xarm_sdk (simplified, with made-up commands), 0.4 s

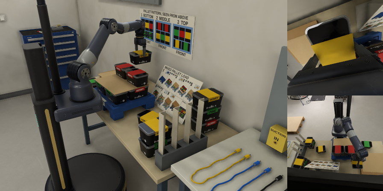R 624 269 325, 0 0 -100, 4 -100 0, 109. Base. Camera -231 -1360 841, 43 79 -44, 88 -48 -2
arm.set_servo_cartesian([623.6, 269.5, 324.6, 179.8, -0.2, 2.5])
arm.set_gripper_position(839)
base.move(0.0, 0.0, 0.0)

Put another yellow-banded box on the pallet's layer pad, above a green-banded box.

arm.set_servo_cartesian([519.8, 259.3, 383.1, 179.7, -0.1, 3.2])
arm.set_gripper_position(711)
